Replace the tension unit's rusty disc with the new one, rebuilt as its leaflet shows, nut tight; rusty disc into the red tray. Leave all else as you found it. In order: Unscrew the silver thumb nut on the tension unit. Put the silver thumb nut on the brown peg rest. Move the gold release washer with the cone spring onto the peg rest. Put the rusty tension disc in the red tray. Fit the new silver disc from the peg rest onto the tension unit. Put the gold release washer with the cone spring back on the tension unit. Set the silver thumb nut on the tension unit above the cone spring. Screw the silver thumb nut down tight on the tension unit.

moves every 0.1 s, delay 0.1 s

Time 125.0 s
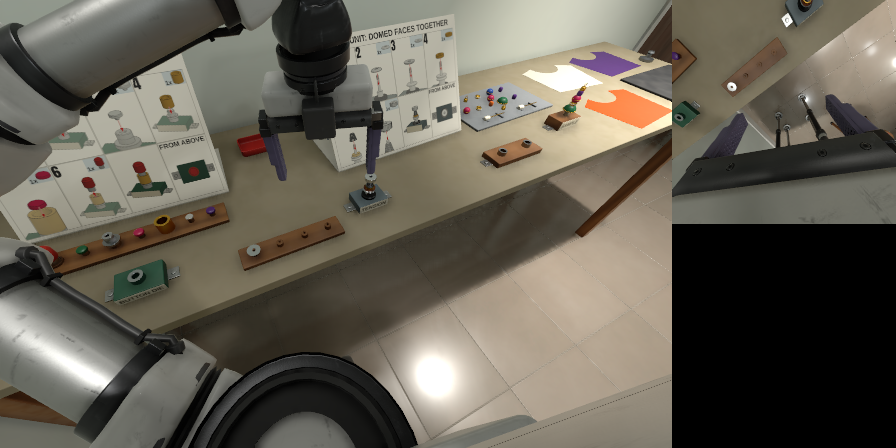C550 R498566328505600506600494506110e423538280

hold
B495500500
B481500500
B466500500
B456500500
B458500500
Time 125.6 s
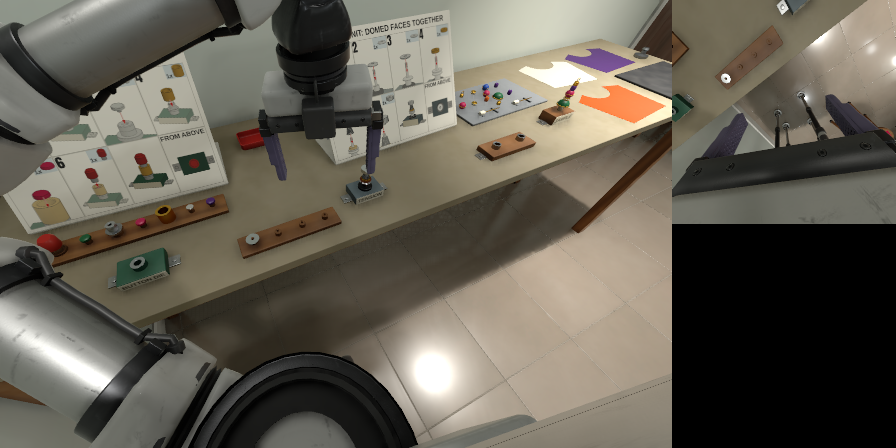C550 R493566325505600506600494506110e417538280

B469500500
B486500500
hold
hold
hold
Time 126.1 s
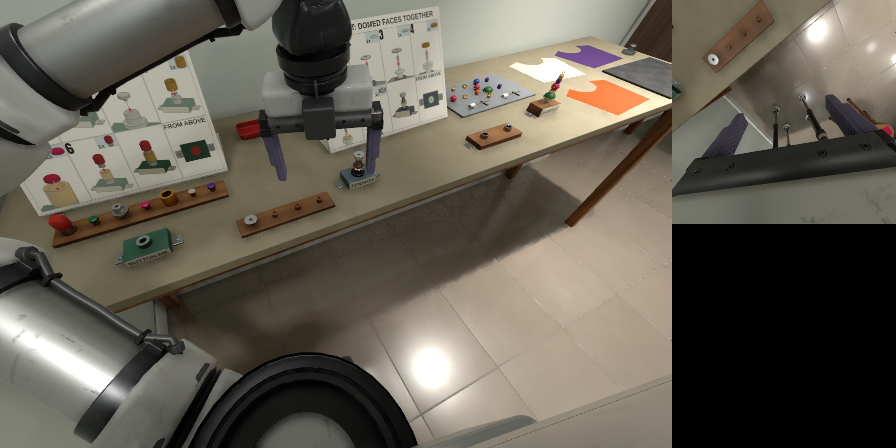C550 R492564328505600506600494506110e417536280

hold
hold
hold
R502502506500509501460
R504505513501520501460
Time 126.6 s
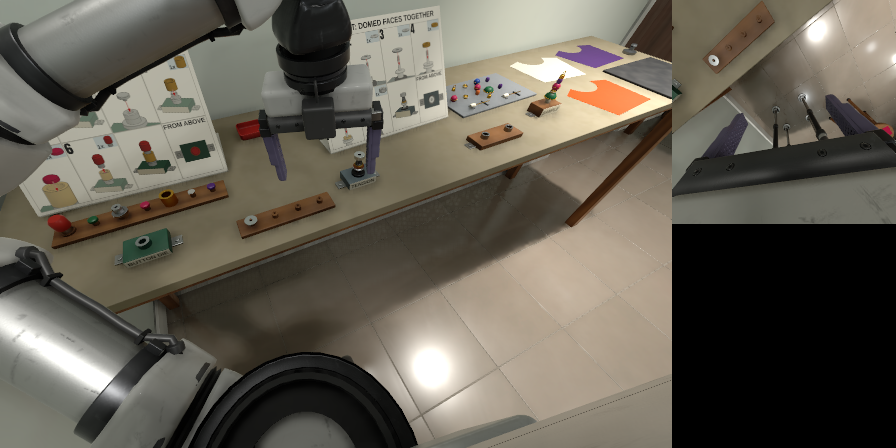C550 R493564328505600506600495505110e417536280

R505508521501532502460
R507510527501541502500e509515529
R508511530501547503500e512509527
R509511531502549503500e513501521
R509511531502549503500e513505522
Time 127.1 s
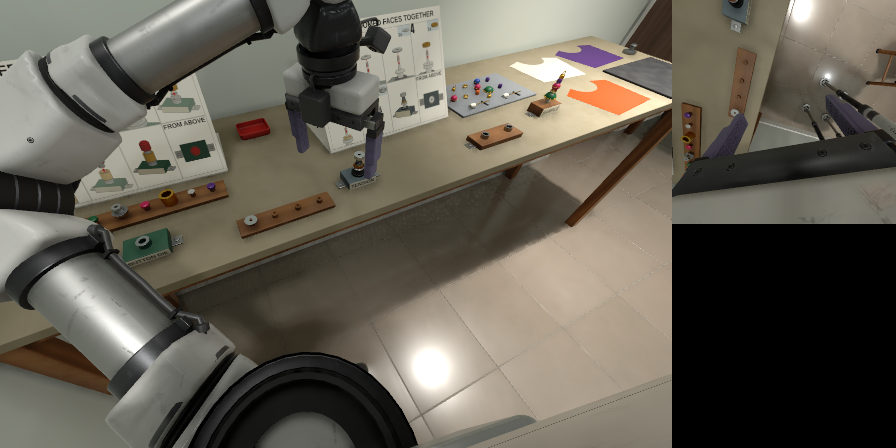C550 R496569341504600504580499440110e421543293

R509511531502549503460e514502520
R508512531502549502460e514506521
R508511531501549502462e514505519
R508512531501549502500e516505520
R509511531501549502500e517505520
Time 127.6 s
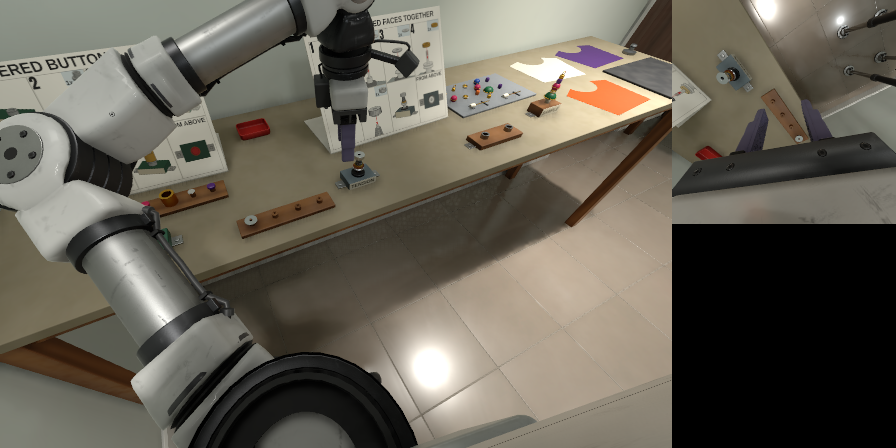C550 R500575357503600502502502400040e429545305

R509511531501550501500e517502517
R508512531501550501500e518505518
R508512531501549502500e519508519
R509513530501549502500e519502516
R508516529501550501500e518504515
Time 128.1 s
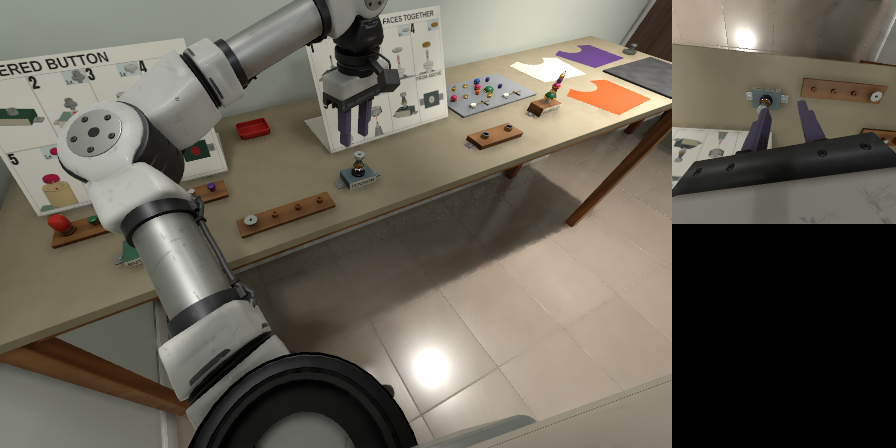C550 R505581374501600501422501437038e439548315

R507518527501549501500
R506520525500547501500
R506519522500544501500
R505515516500534500500
R503510510501522500500
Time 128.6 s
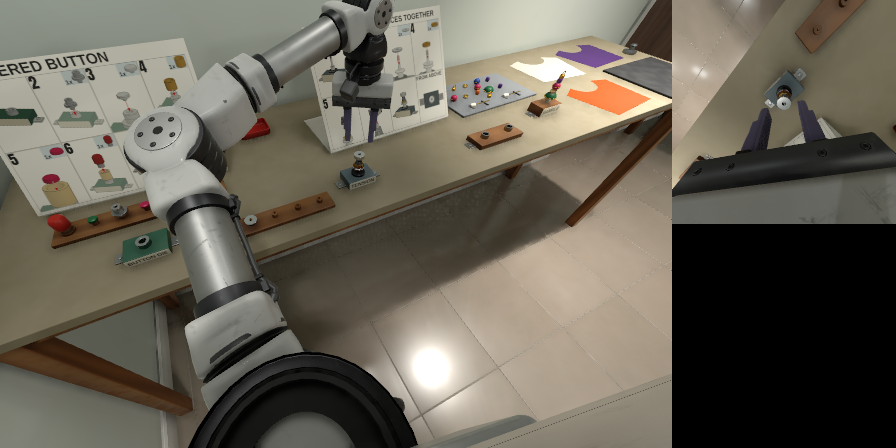C550 R508591387500600500401500517038e448553323

R501505505501511500500
hold
R500500500
hold
R500500500500500500500
R500503500500503500500
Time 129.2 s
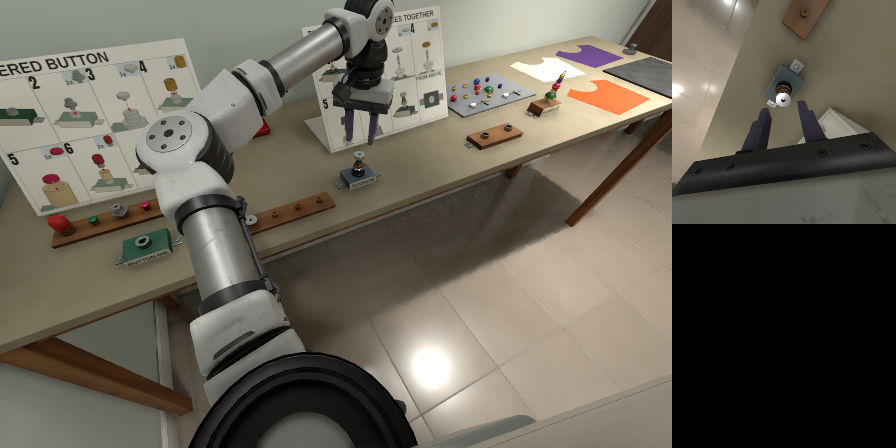C550 R509593389500600500405500531038e450555325

R500507500500506500500
R500512500500511500500
R500516500500513500500
R501517500500512500500
R501515500500509500500
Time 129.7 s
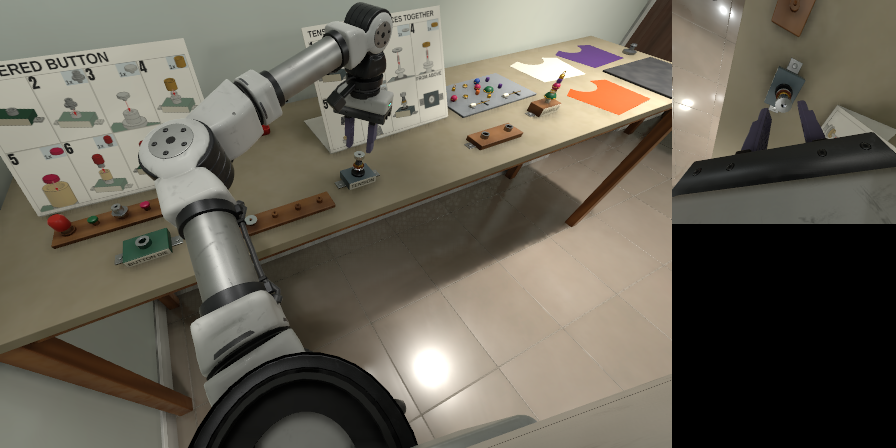C550 R509599389500600500411500546038e449558325

R500513499500505500500
R500512499
R500507500
hold
hold
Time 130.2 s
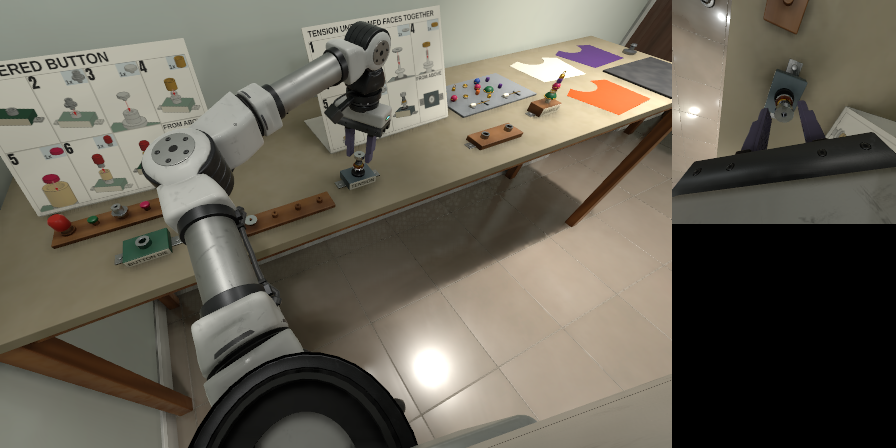C550 R509604389500600500414500551038e448562325

R500500500500500500462
hold
hold
hold
hold
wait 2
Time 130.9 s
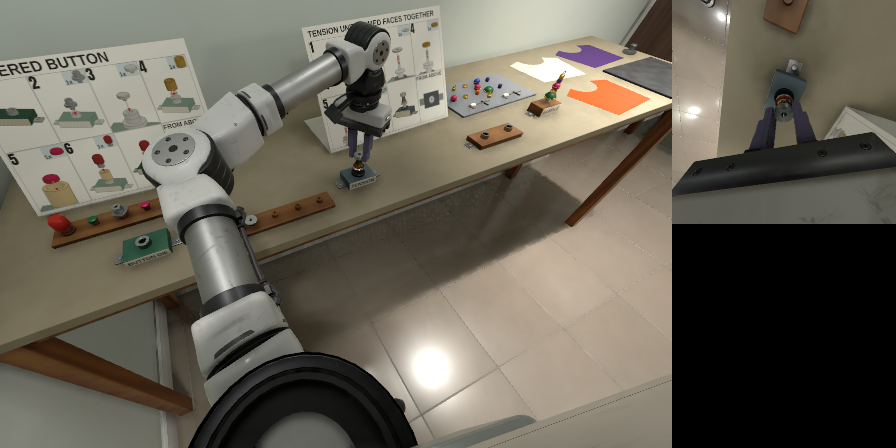C550 R509604389500600500414500551024e448562325

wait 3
R500500500500487500500
R500500500500472500500
R500500500500459500500
R500500500500451500500
R500500500500447500500
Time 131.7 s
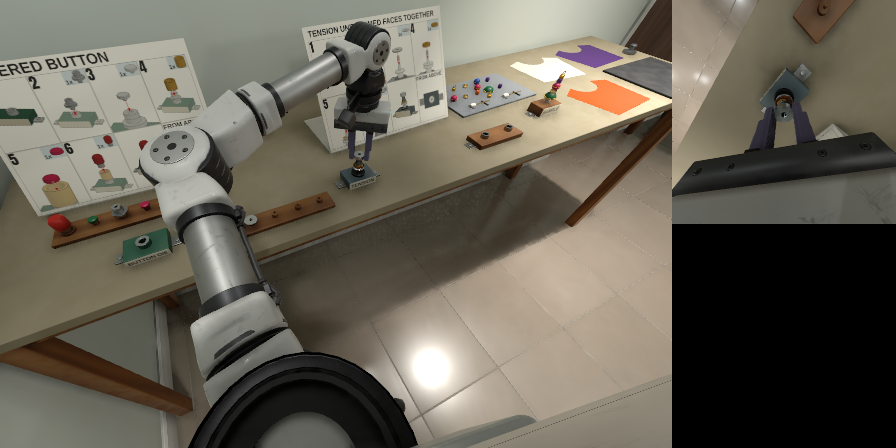C550 R509604389500600500400500509024e448561325

R500500500500446500500
R500500500499446500500
R500500500499446500500
R500500500500446500500
R500500500500446500500
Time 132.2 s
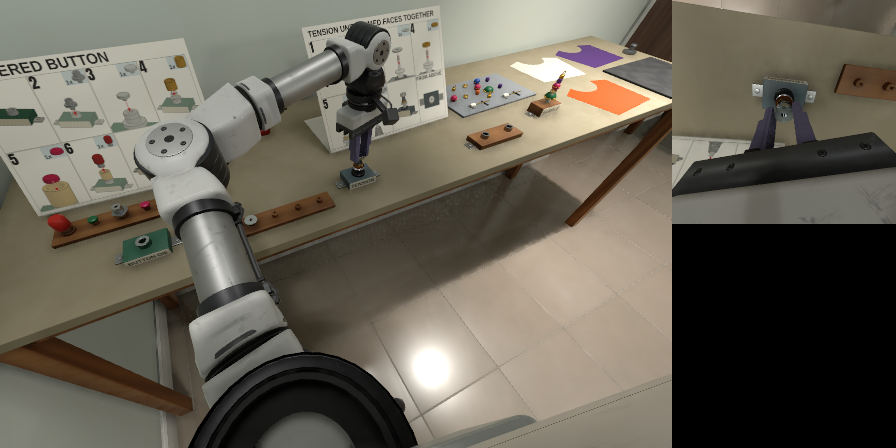C550 R509604389500600500438500421024e448558324

R500500500500446500500
R500500500500446500500
R500500500500445500500e500496499
R500500500500445500500
R500500500499446500500
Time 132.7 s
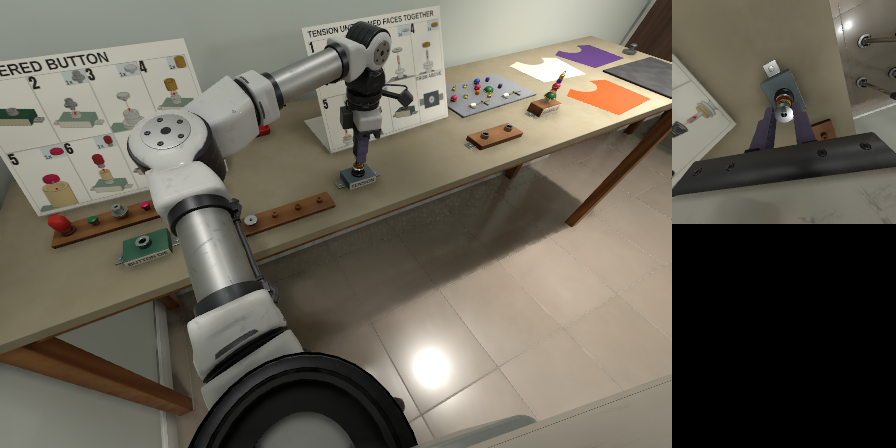C550 R509604389500600500533500406024e448554323

R500500500499446500500
R500500500500446500500
R500500500500446500500
R500500500500446500500
R500500500500446500500
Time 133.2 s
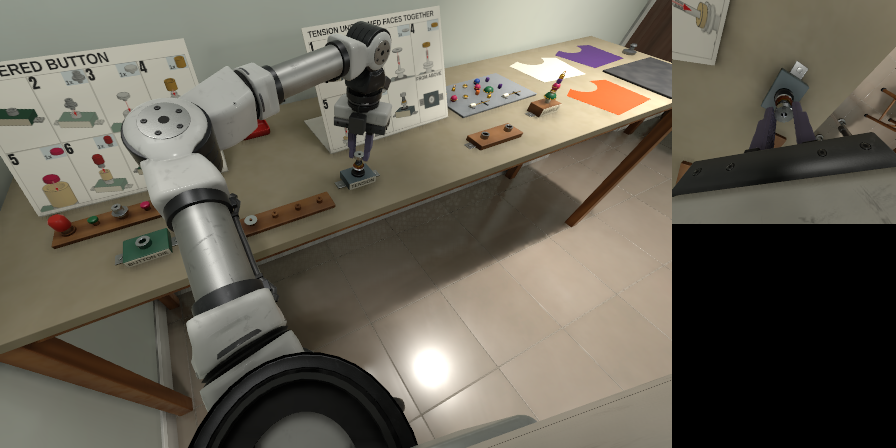C550 R509604389500600500597500476024e449550323

R500500500500446500500
R500500500500446500500
R500500500500446500500
R500500500500446500500
R500500500500446500500e500502501
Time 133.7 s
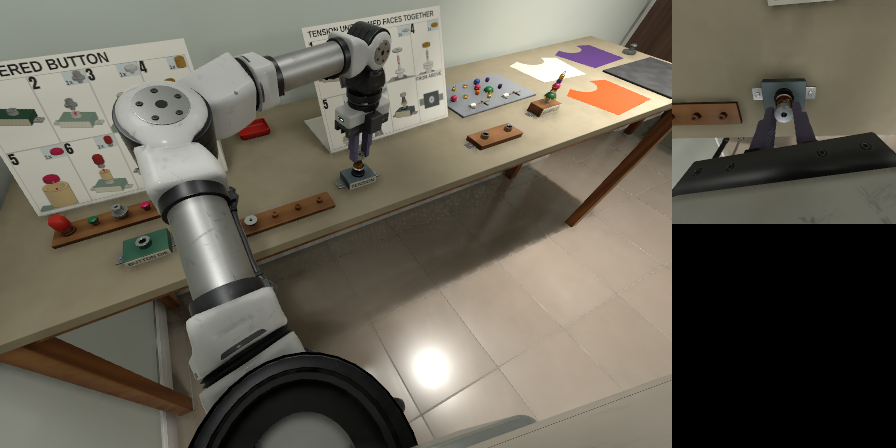C550 R509604389500600500573500569024e450545321

R500500500500446500500
R500500500500446499500e500498500
R501500500500447500500
R501500500500454500500
R501500500500465500500
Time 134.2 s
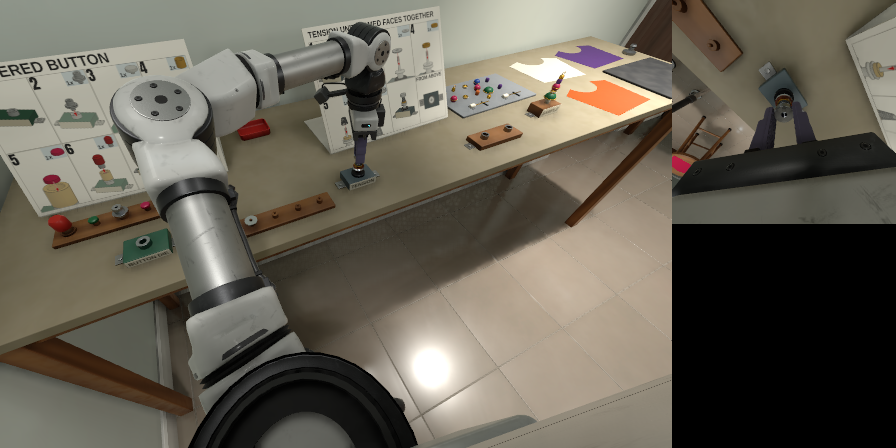C550 R509604389500600500484500599024e450544321

R500500500500480500500
hold
hold
hold
R501500500500501500510
R501500500500503500509
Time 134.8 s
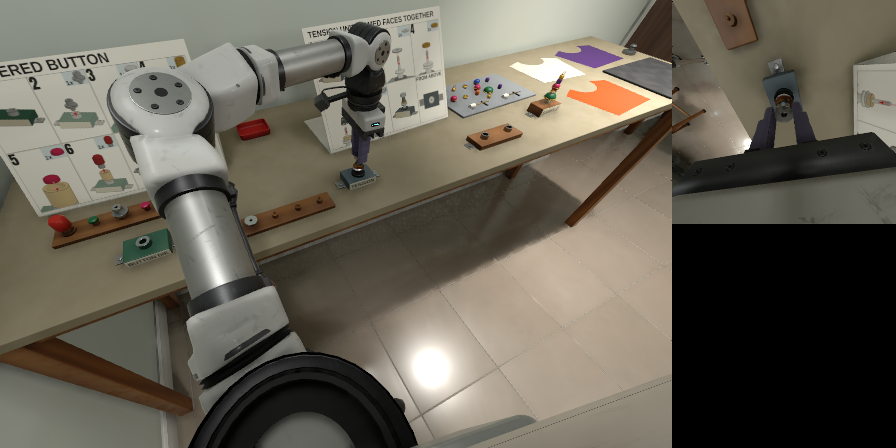C550 R509604389500600500460500592024e451541320

R501500500500514500500
R500500500500527500500
R500500500500541500500
R499500500500550500500
R499500500500553500500
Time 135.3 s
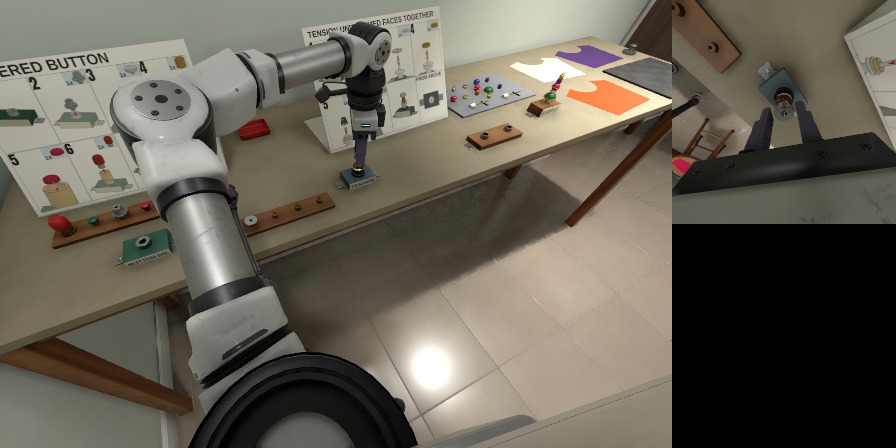C550 R509604389500600500506500600033e450543321

R500500500500554500500
R500500500500554500500
R500500500500554500500
R500500500500554500500
R500500500500554500500
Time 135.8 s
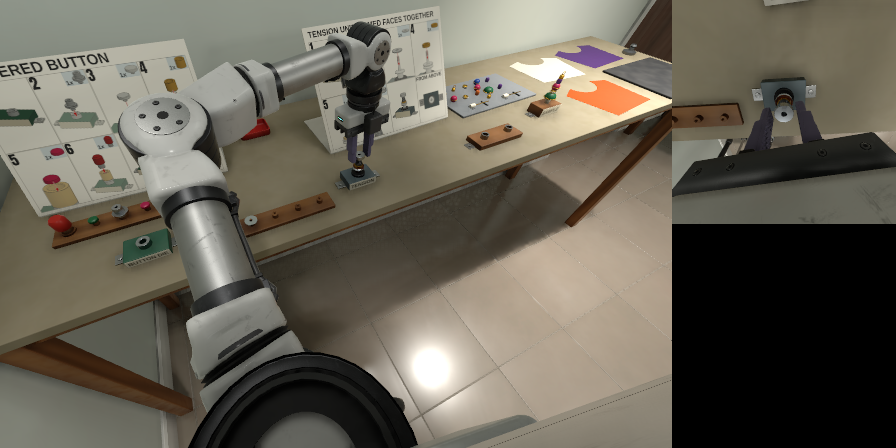C550 R509604389500600500587500550033e449549322

R500500500500554500500
R500500500500554500500
R500500500500554500500
R500500500500554500500
R500500500500554499500
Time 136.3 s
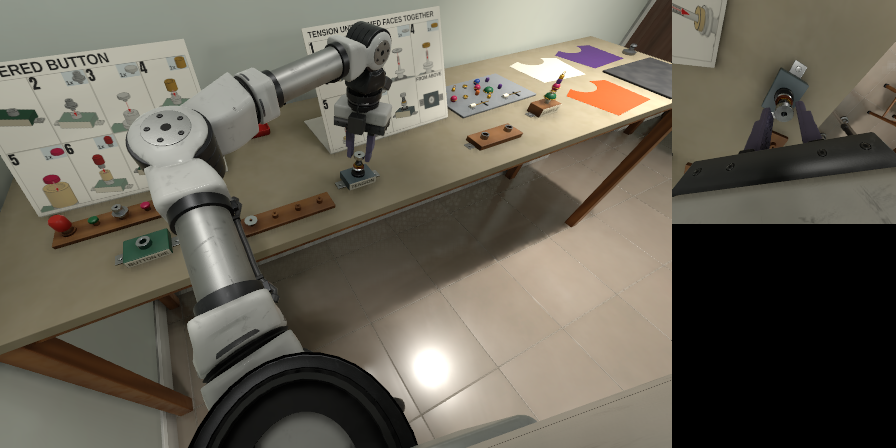C550 R509604389499600500589500454033e448553323

R500500500500554499500
R500500500501554500500
R500500500501554500500
R500500500500554500500
R500500501500554500500
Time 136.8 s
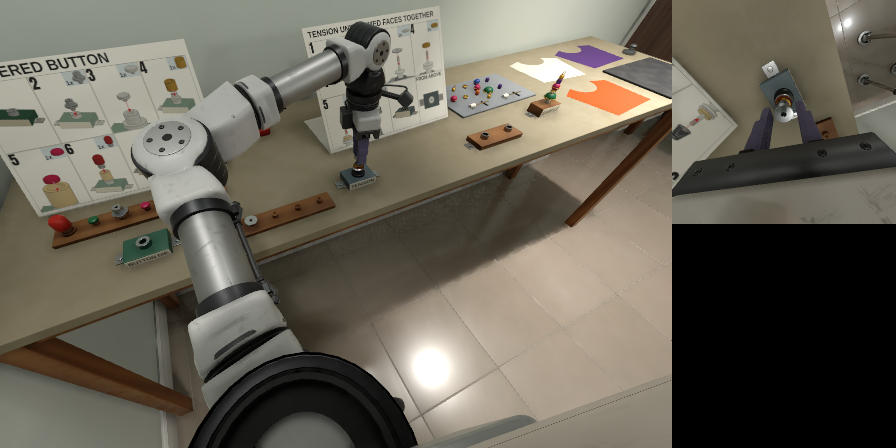C550 R509604389500600500510500400033e448557324

R500501500500555500500
R500501500500555500500
R500500500500554500500
R500499500501554500500
R500500500501554500500
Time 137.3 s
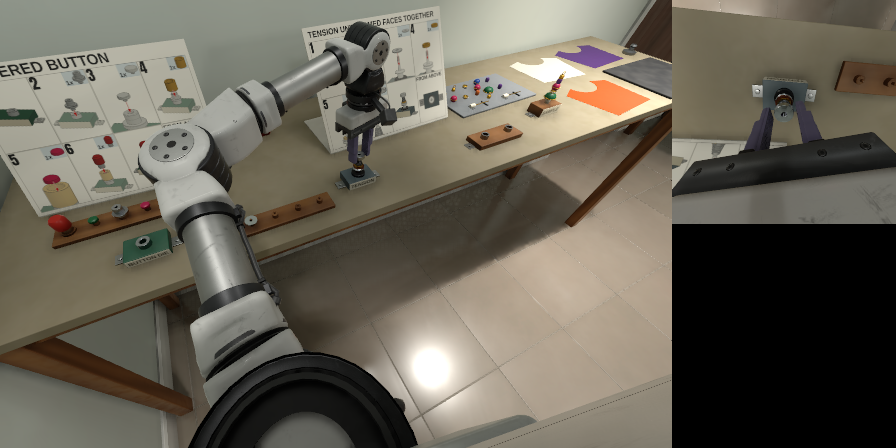C550 R509604389500600500421500438033e448560325

R500500500500552500500
R500500500500545501500
R500500500500535500467
R500500500500520500500
R500500500500504500500
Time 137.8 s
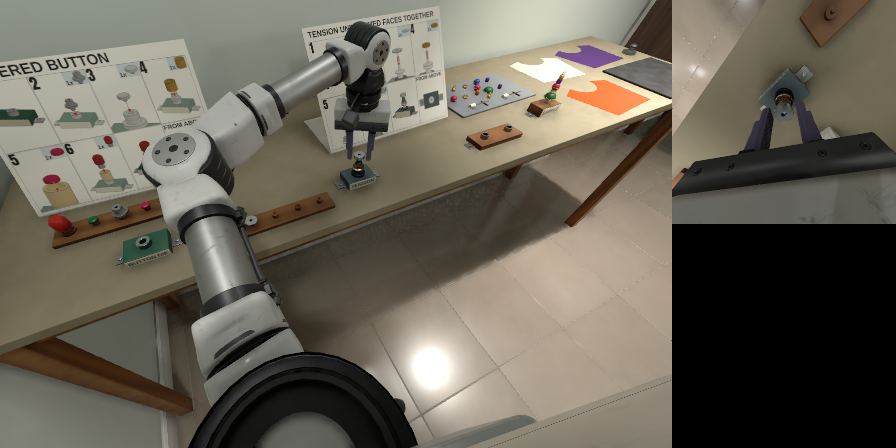C550 R509604389500600500401500513033e448562325

R500500500500487500500
R500500500500472500500e500501500
R500500500500459500500
R500500500500450500500
R500500500500446500500
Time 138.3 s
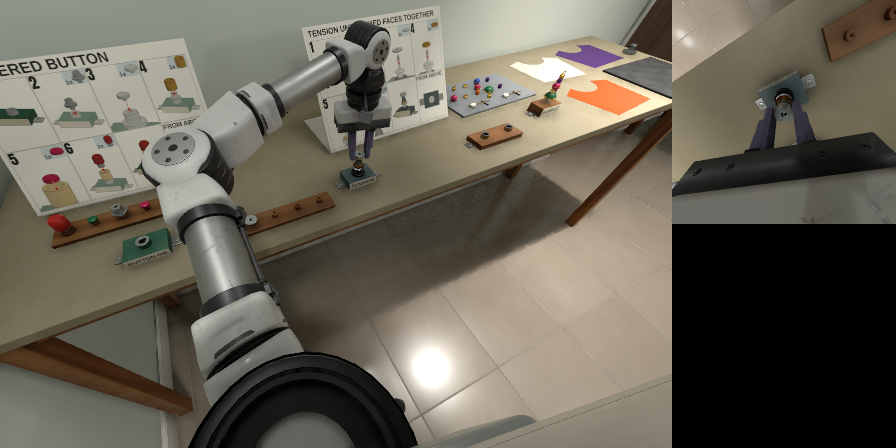C550 R509604389500600500405500469024e448561325

R500500500500445500500
R500500500500445500500
R500500500499445500500
R500500500499445500500
R500500500500445500500
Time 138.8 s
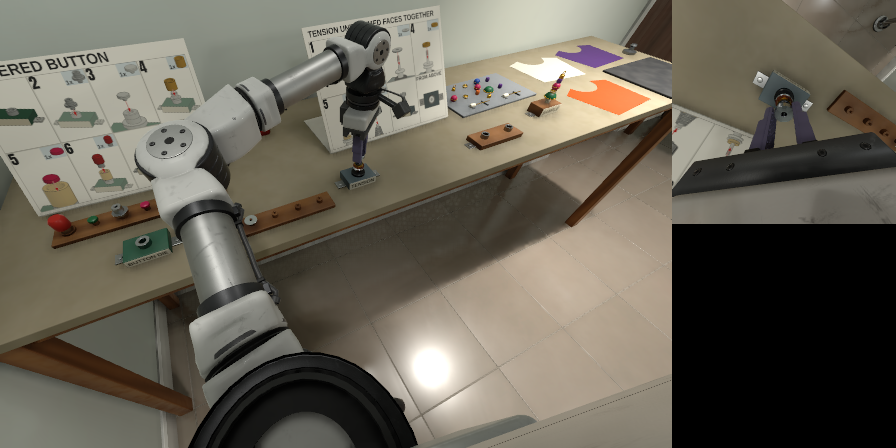C550 R509604389500600500475500403024e448558324

R500500500500445500500e500498500
R500500500500445500500
R500500500500445500500
R500500500499445500500
R500500500499445500500
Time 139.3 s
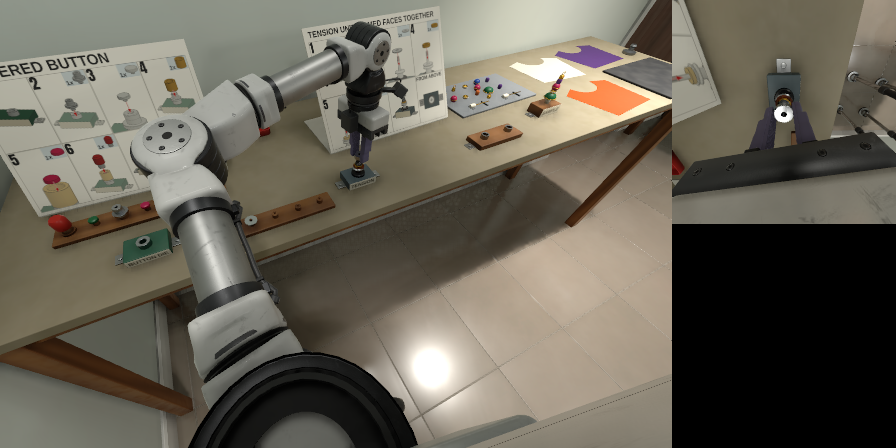C550 R509604389500600500569500428024e448556324

R500500500500445500500
R500500500500445500500
R500500500500445500500
R500500500500445500500
R500500500500445500500
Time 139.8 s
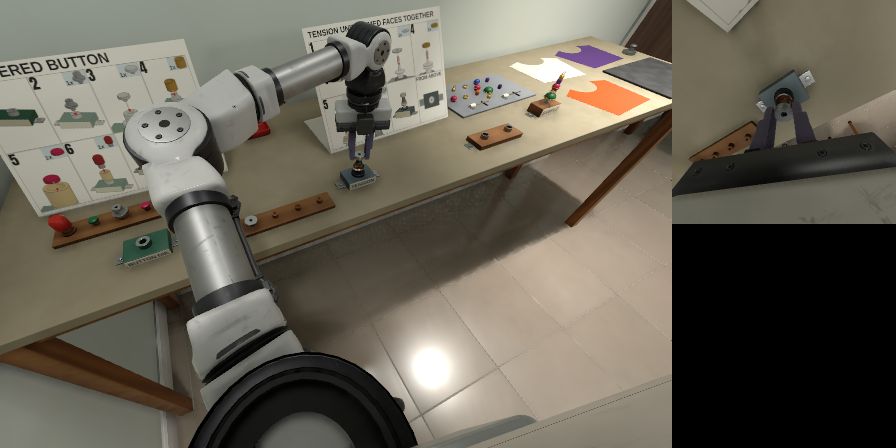C550 R509604389500600500598500520024e448552323

R500500500500445500500
R500500500500445500500
R500500500500445500500
R500500500500445500500
R500500500500445500500
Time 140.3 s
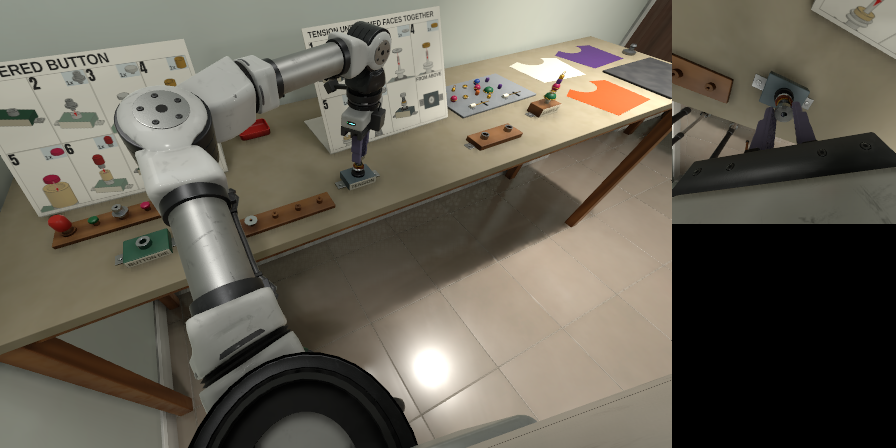C550 R509604389500600500534500594024e449547322

R500500500500446500500
R500500500500454500500
R500500500500464500500
R500500500500480500500
R500500500500493500500
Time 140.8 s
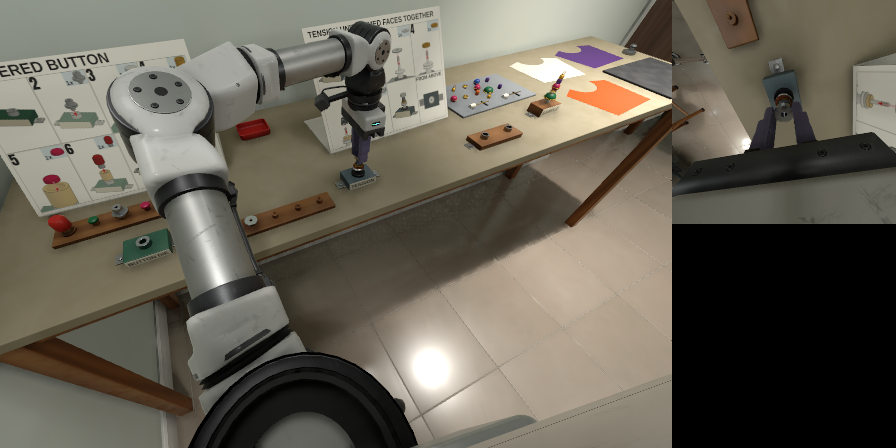C550 R509604389500600500459500591024e451541320

hold
hold
R500500500500501500510
R500500500500503500509
R500500500500514500500
R500500500500528500500e497509502
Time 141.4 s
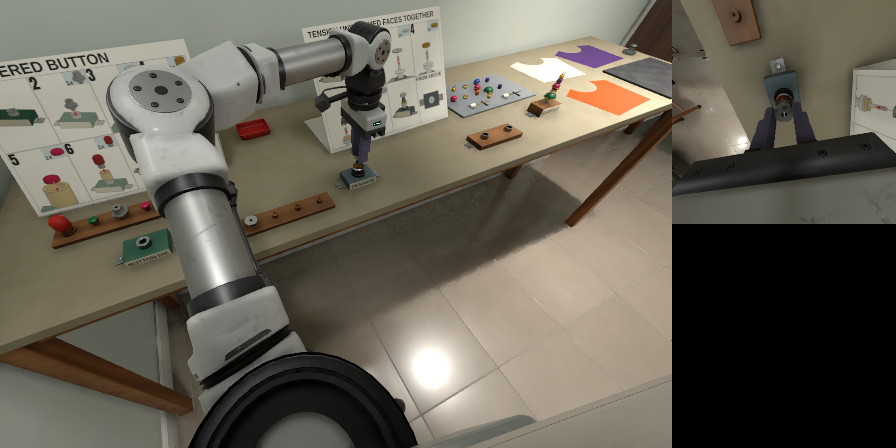C550 R509604389500600500457500590024e451541320

R500500500500541500500
R500500500500550500500
R500500500500554500500
R500500500500555500500
R500500500500555500500
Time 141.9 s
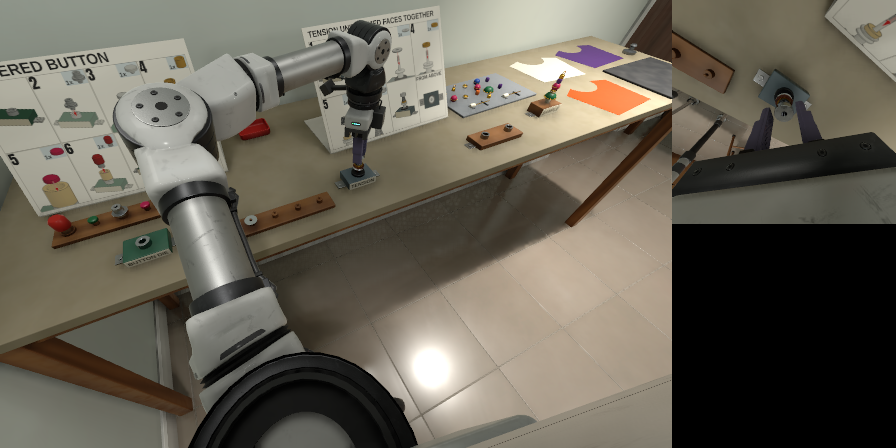C550 R509604389500600500538500593033e450546321

R500500500500555500500
R500500500500555500500
R500500500500555500500
R500500500500555500500
R500500500500555499500
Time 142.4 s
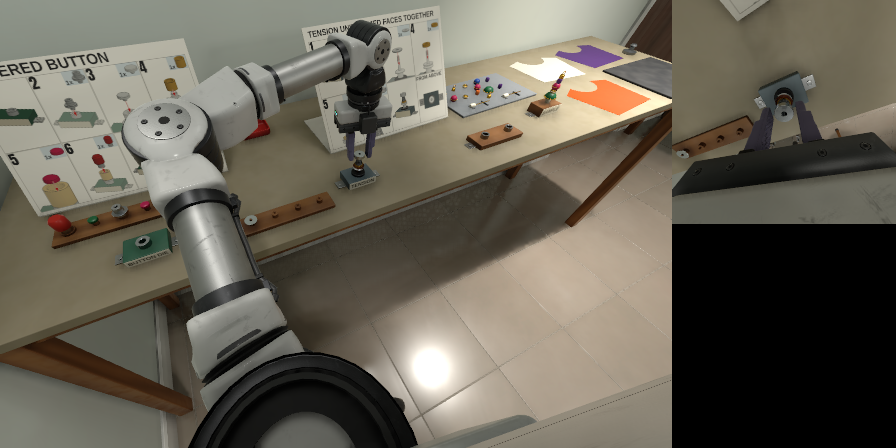C550 R509604389500600500596501527033e449551323

R500500500500554500500
R500500500501554500500
R500501500501555500500
R499500500500555500500
R500500500500555500500
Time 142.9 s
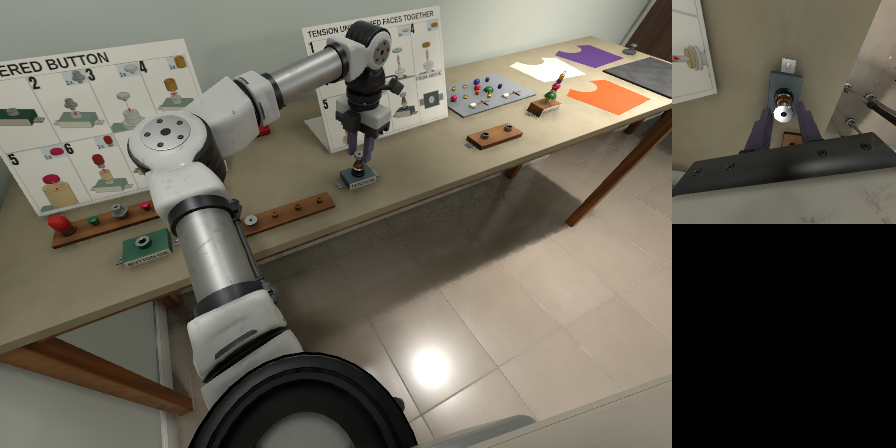C550 R509604389500600501567501426033e448555323

R500500500500555500500
R500500500500555500500
R500500500500555500500
R500500500500555500500
R500500500500555500500
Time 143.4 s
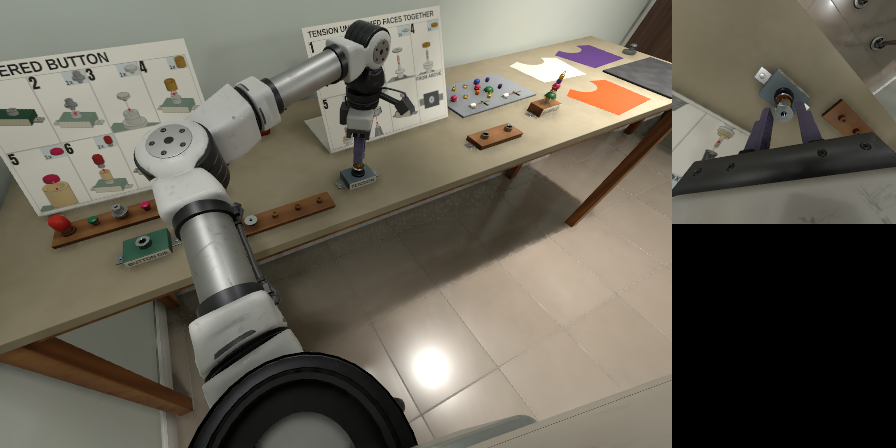C550 R509604389500600500482500402033e448558324

R500500500500555500500
R500500500500555500500
R500500500500555500500
R500501500501553500500
R500500500501546500500
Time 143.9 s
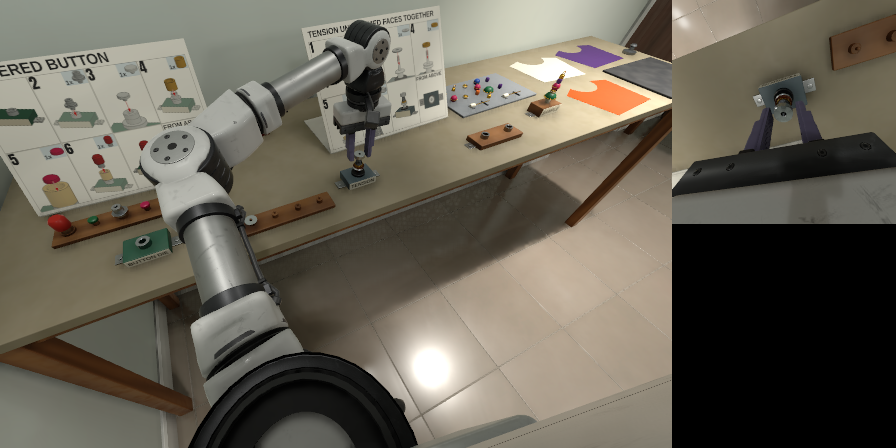C550 R509604389500600500404500472033e448561325

R500500500500535500467
R501500501500519500500
R500500501500504500500
R500500500500487500500
R500500500500472500500
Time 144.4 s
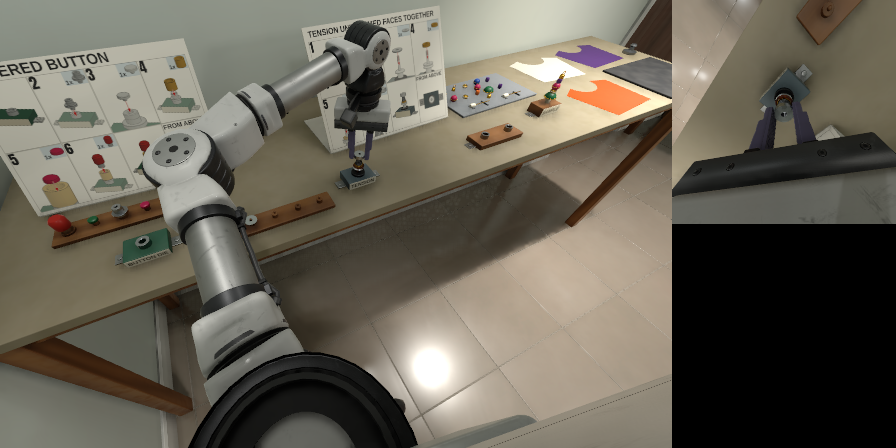C550 R509604389500600500401500511024e448562325

R500500500500459500500e500499500
R500500500500450500500
R500500500499446500500
R500500500499445500500
R500500500500445500500
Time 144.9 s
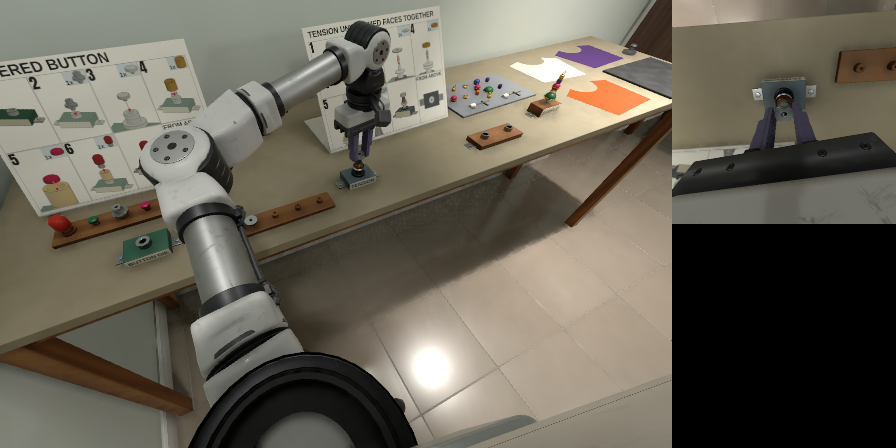C550 R509604389500600500425500434024e448561325

R500500500500445500500
R500500500499445500500
R500500500499445500500
R500500500500445500500e501496500
R500500500500445500500
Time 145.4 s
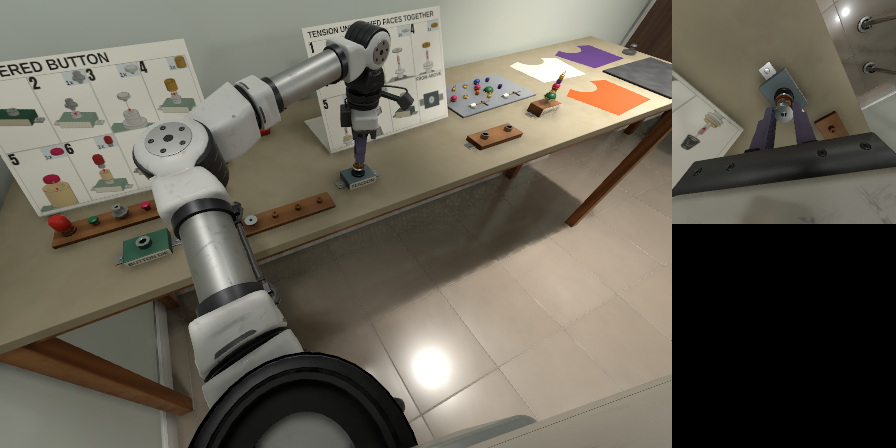C550 R509604389500600500516500401024e448557324

R500500500500445500500
R500500500500445500500
R500500500499445500500
R500500500499445500500
R500500500500445500500
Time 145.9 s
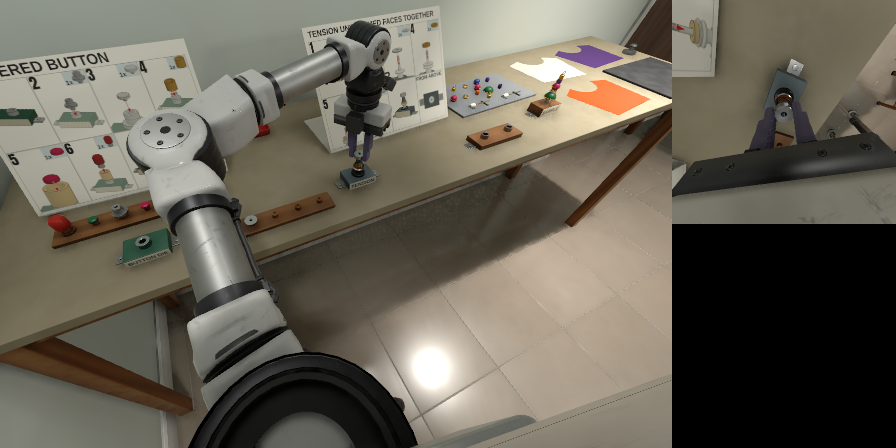C550 R509604389500600500592500461024e448554323

R500500500500445500500
R500500500500445500500
R500500500500445500500e501494499
R500500500500445500500
R500500500500445500500
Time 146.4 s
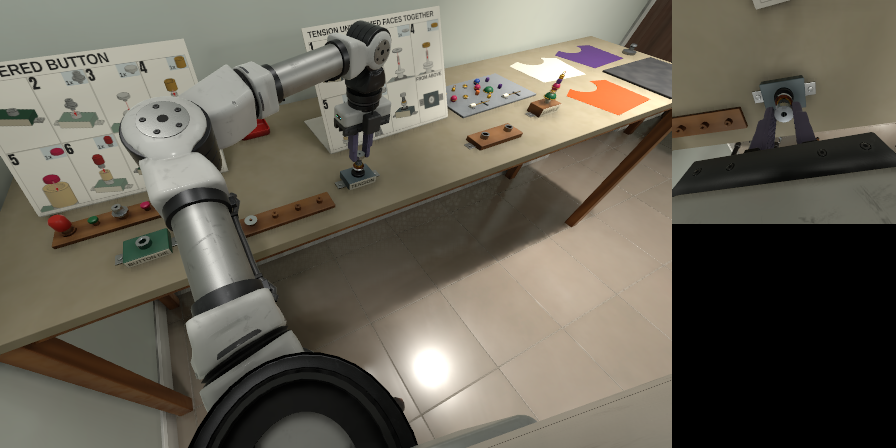C550 R509604389500600500582500558024e449550322

R500500500500445500500
R500500500500445500500
R500500500500445500500
R500500500500447500500
R500500500500454500500
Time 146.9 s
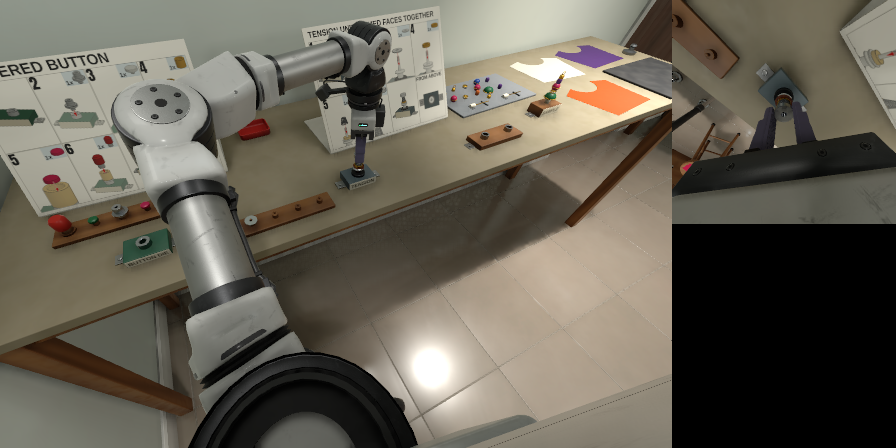C550 R509604389500600500494500600024e450545321

R500500500500464500500
R500500500500480499500
R500500500500493500500
hold
hold
